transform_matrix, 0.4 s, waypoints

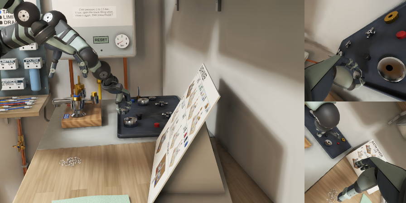R 403 -212 247, 0 0 -100, 100 0 0, 81, tips 13 -10 103, 18 89 104, 3 90 105, -11 90 102. L 579 59 45, 1 0 -100, -69 -72 -1, 24, tips 13 -20 104, 20 -56 106, 5 -58 105, -9 -34 50. Base. Camera 499 -1258 433, 14 95 -26, 99 -15 -2
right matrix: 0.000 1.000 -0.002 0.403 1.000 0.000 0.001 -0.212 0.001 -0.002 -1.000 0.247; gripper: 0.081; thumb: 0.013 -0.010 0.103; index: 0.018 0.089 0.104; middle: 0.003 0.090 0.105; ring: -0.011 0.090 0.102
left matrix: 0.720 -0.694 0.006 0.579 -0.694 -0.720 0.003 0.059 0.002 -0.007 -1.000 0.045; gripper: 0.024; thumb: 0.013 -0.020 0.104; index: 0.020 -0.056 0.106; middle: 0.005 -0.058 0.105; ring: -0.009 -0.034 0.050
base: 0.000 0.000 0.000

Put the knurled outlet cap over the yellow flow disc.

right matrix: 0.000 1.000 -0.001 0.402 1.000 0.000 -0.001 -0.211 -0.001 -0.001 -1.000 0.248
left matrix: 0.191 -0.982 0.002 0.541 -0.982 -0.191 0.003 0.095 -0.003 -0.003 -1.000 0.089; gripper: 0.009; thumb: 0.015 -0.038 0.099; index: 0.019 -0.047 0.103; middle: 0.005 -0.048 0.102; ring: -0.009 -0.035 0.048
